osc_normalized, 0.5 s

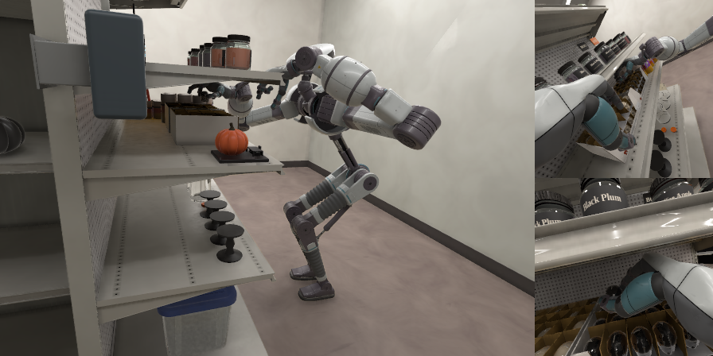R 679 12 1115, 54 69 -49, 81 -27 51, 52, tips 61 31 150, 31 76 152, 6 130 154. L 425 304 1139, 30 -23 -92, -58 73 -37, 43, tips 21 -14 153, 21 -101 155, 9 -55 93. Camera 682 1632 1217, -20 -94 -29, -98 19 7

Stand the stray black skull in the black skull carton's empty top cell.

[0.573, -0.262, 0.000, -0.127, -0.163, -0.465, 0.37, 0.000, 0.000, 0.000, 0.000, 0.000, 0.000, 0.000, 0.000, 0.000, 0.000, 0.002, 0.001, 0.000, 0.000, 0.000, 0.28, 0.000, 0.000, 0.000, 0.000, 0.000, 0.000, 0.000, 0.000, 0.000]
